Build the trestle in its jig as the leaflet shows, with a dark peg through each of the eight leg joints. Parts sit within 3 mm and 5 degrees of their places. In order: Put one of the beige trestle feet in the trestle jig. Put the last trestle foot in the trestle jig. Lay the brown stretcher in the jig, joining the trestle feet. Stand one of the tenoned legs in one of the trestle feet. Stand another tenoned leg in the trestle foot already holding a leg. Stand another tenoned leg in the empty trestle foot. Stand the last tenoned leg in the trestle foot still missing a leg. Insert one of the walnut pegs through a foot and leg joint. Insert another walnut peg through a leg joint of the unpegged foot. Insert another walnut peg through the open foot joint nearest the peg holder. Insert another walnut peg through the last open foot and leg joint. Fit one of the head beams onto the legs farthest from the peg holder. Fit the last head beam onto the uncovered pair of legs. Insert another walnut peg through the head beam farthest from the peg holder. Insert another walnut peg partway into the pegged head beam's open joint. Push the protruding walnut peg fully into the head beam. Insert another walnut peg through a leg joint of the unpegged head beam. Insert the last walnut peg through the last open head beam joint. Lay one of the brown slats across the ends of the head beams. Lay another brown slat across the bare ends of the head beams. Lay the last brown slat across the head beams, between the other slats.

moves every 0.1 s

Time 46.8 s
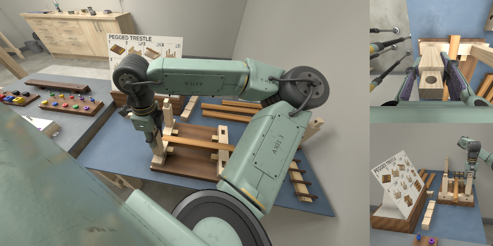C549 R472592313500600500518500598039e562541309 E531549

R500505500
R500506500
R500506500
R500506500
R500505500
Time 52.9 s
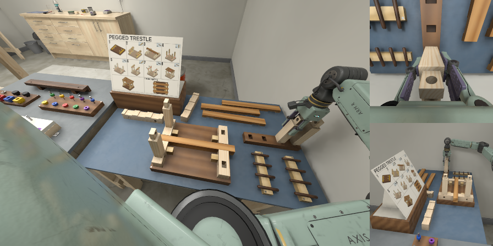C549 R623608338500600500519500598040e598559252 E531549

hold
R500498500
R500489500
R499479500
R497470500
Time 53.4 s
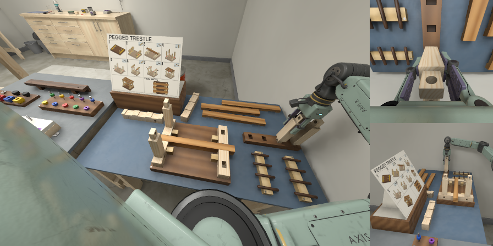C549 R623604337500600500519500598039e598557252 E531549

R492466501
R475466502
R456469503
R441474503
R435480504
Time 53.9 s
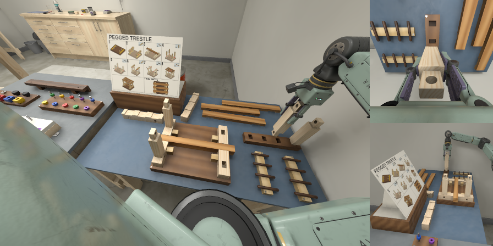C549 R607588339501600500519500598039e596548251 E531549

R432486504
R432490504500499501500
R431492504
R430494504
R433496504
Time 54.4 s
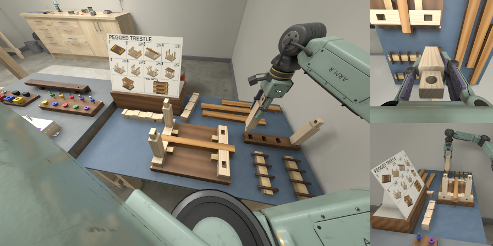C549 R572582341501600500518500598039e593541255 E531549

R439500504
R450505503
R462510503
R481514502
R493515501
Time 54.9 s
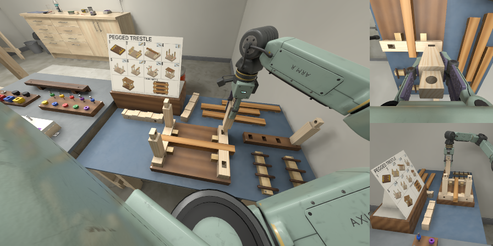C549 R549586342500600500518500598039e591539263 E531549

R499510500
hold
hold
hold
R501500500
hold
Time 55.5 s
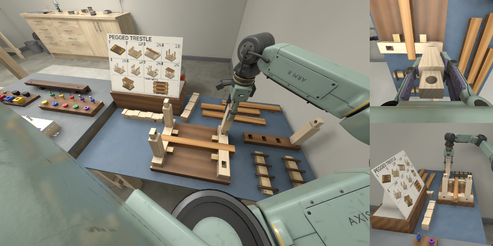C549 R549588342500600500518500598039e591540263 E531549

R501502500
R500504500
R500505500
R500505500
R500505500
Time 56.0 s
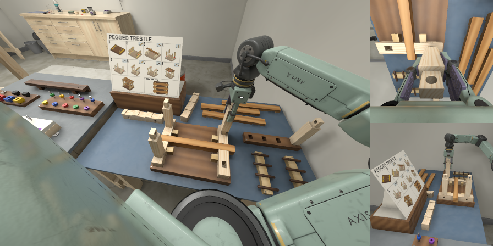C549 R549590342500600500518500598039e591541263 E531549

R500506500
R500506500
R500506500
R500506500
R500506500
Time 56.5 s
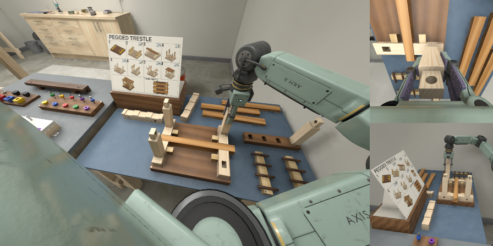C549 R549594342500600500518500598039e592543263 E531549

R500505500
R500505500
R500505500
R500506500
R500506500
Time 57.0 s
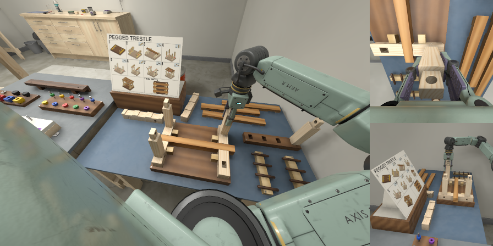C549 R549597342500600500518500598039e592544263 E531549

R500506500
R500505500
hold
hold
R500500500500500500515
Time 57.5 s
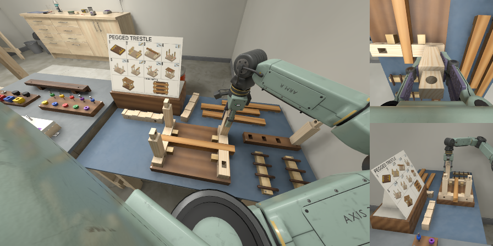C549 R549598342500600500518500598039e593545263 E531549

R500498500
R500489500
R500479500
R500473500
R500471500
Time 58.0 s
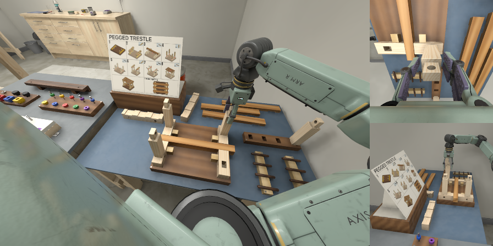C549 R549590342500600500518500598054e592542263 E531549

R500470500
R500470500
R500470500
R503471500
R517475499
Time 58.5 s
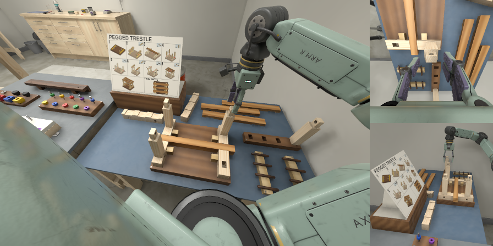C549 R550574342500600500518500598054e589535263 E531549

R534481497499500500497e500495488
R551491496
R562499495
R567505494
R568508494
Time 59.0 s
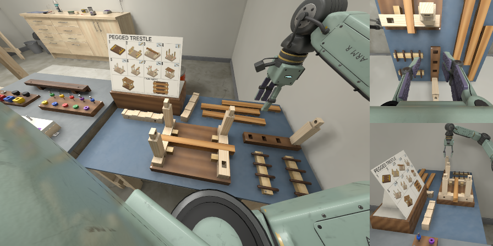C549 R579571340499600500518500598051e591538256 E531549

R568510494
R567511495
R568512495501501499500
R568514494
R566514494
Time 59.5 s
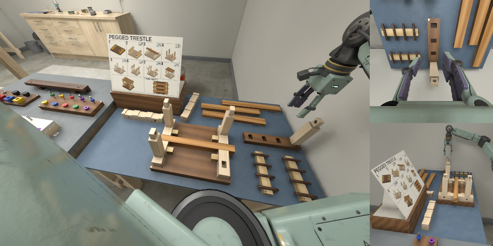C549 R614577336499600500519500598051e594544253 E531549

R564514495
R558513496
R550511497
R537508498
R523506499
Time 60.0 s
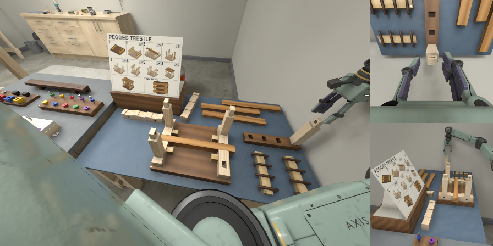C549 R639583334499600500519500598051e595548260 E531549

R512503500
hold
hold
hold
R500512501
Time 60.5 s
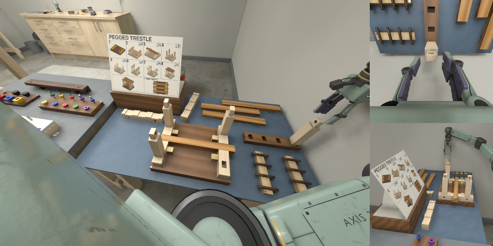C549 R641583334500600500519500598051e594548261 E531549

R500524501
R500535500
R500537500
R500537500
R499535500
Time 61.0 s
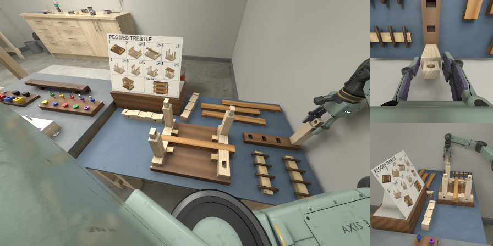C549 R641601334500600500519500598051e597557257 E531549

R500526500
R500516500
R500507500
R500503500
hold
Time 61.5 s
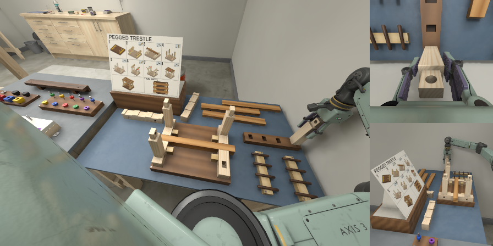C549 R641608334500600500519500598051e598561256 E531549

R500500500500500500477
hold
hold
hold
hold
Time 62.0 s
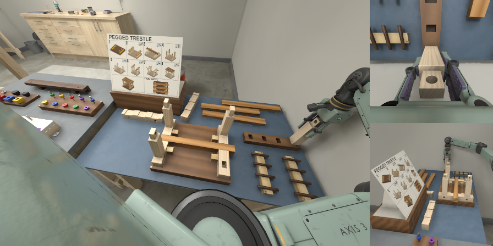C549 R641608334500600500519500598040e598561256 E531549

hold
R500498500
R500490500
R500481500
R500474500
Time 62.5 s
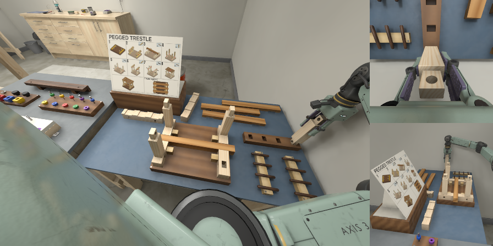C549 R641603334500600500519500598039e598559256 E531549

R500471501
R500474500
R500481500
R500490500
hold
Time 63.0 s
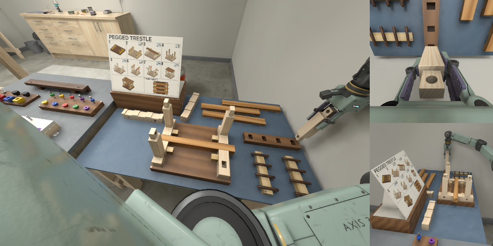C549 R641593334500600500519500598039e596553258 E531549

hold
B499501500
B498506500
B497515500
R499499500 B495525500
B493531500
